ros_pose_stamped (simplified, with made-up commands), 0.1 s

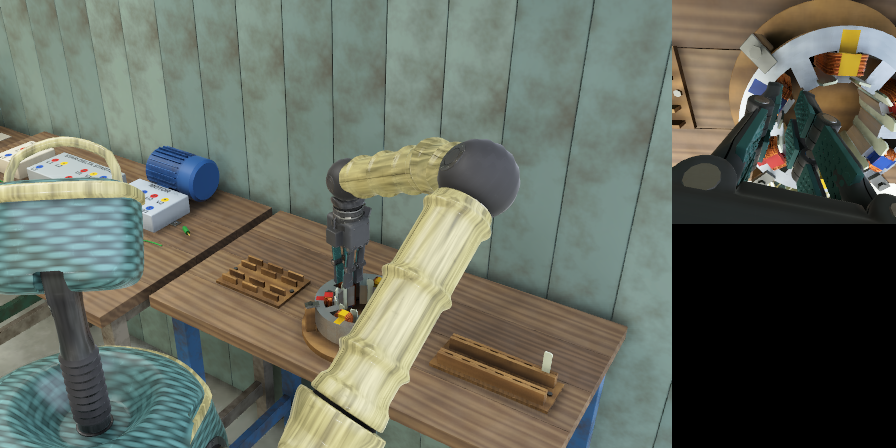R 792 -163 104, -1 -1 -100, -60 -80 1, 16. Camera -533 -434 1007, 85 19 -50, 21 -98 -1
pose: {position: {x: 0.7916, y: -0.1627, z: 0.1040}, orientation: {x: 0.949, y: -0.314, z: -0.002, w: 0.004}}
gripper: {position: 0.0159}

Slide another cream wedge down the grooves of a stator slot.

pose: {position: {x: 0.7910, y: -0.1622, z: 0.1071}, orientation: {x: 0.951, y: -0.310, z: 0.000, w: 0.004}}
gripper: {position: 0.0160}
